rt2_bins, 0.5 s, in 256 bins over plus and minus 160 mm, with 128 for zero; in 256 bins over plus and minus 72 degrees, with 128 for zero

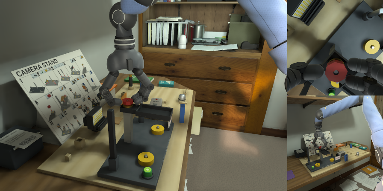R 615 -542 175, -1 2 -100, -98 21 1, 36, tips 0 -30 158, 15 29 160, -15 28 160. Base. Camera 913 -4 461, -51 -77 -39, -83 56 0

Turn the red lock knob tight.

0 128 129 128 128 128 222 194 128 128 128 128 128 128 128 128 128 128 128 128
